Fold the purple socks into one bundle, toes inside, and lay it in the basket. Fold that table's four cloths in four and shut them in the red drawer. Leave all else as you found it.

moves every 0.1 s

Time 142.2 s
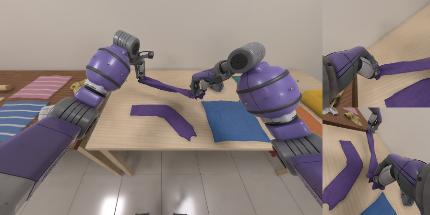C548 R541582344501600499445501583000t516546621i520559625m504556624r488554622e590572273 L474582380500600499498499400000t516455622i521442625m504445624r488448621e439562296 E500548

hold
hold
R499502496 L499502495
R497505492 L497504491
R495508488 L495508486
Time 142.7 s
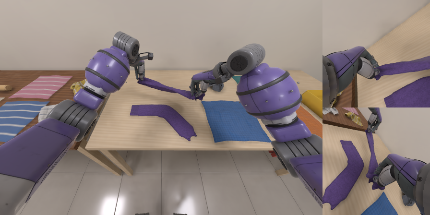C548 R540583342501600499445501583000t516546621i520559625m504556624r488554622e590573272 L474583378500600499498499400000t516455622i521442625m504445624r488448621e437563295 E500548

R493510485 L495510482
R493512484 L494512481500500500500
R493513484501499500500 L494512482
R494514485 L494514484
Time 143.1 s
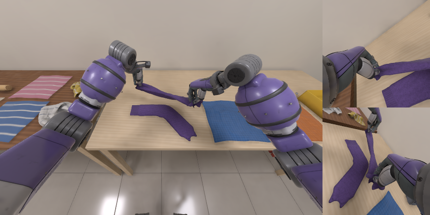C548 R537587337501600499445501583000t516546621i520559625m504556624r488554622e591577268 L472587372500600500498500400000t516455622i521442625m504445624r488448621e432570290 E500548

R494514486 L494515484500500500500
R493515486500500501500 L494515485
R493516486 L493516486
R494517487 L494517487
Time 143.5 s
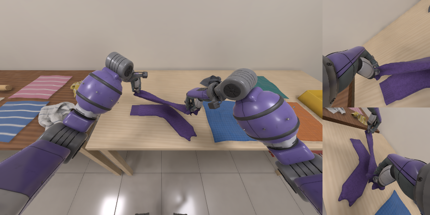C548 R534594330500600500444500583000t516546621i520559625m504556624r488554622e592581262 L469594364500600500498500400000t516455622i521442625m504445624r488448621e427576284 E500548

R494517489 L494517489
R495515491 L495515491
R496511494 L496510494
R498506497 L498506497
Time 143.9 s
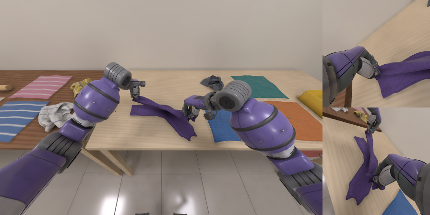C548 R532600326500600500444500583000t516546621i520559625m504556624r488554622e592583257 L466600360500600500498500400000t516455622i521442625m504445624r488448621e424580280 E500548

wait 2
L500500500
hold
R500502499 L500502499
R500505498 L499505499
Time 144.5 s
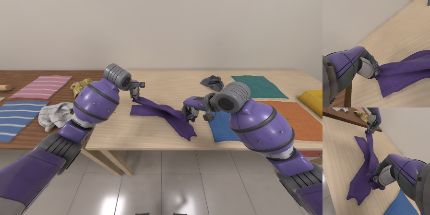C548 R532601326500600500444500583000t516546621i520559625m504556624r488554622e592584257 L466601360500600500498500400000t516455622i521442625m504445624r488448621e424581279 E500548

R499508498 L499508498
R498511497 L498512497
R498514496 L498514496
R498515496 L498514496501500500500
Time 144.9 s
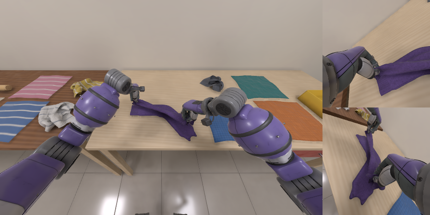C548 R531606324500600500444500583000t516546621i520559625m504556624r488554622e592585254 L465606359500600500498500400000t516455622i521442625m504445624r488448621e423582277 E500548

R498515496 L498514495
R497515495 L497515495
R498514495 L497515496
R498514495 L497515496
